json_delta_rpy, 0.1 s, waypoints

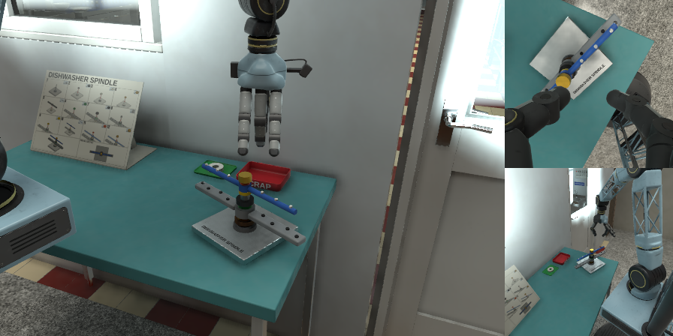R 541 -294 311, 0 -1 -100, -85 -53 0, 43, tips 0 -35 176, 30 122 159, 0 32 178, -30 122 159. Camera -197 -793 669, 73 52 -45, 58 -81 1

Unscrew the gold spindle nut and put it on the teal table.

{"arm": {"position": {"x": 26.4, "y": 51.5, "z": -8.0}, "rotation": {"roll": 0.4, "pitch": 0.0, "yaw": -17.5}, "thumb": {"thumb_x": 0.0, "thumb_y": -0.1, "thumb_z": 0.0}, "index": {"index_x": 0.0, "index_y": 2.7, "index_z": -2.6}, "middle": {"middle_x": 0.0, "middle_y": 0.2, "middle_z": 0.5}, "ring": {"ring_x": 0.0, "ring_y": 2.7, "ring_z": -2.6}}}
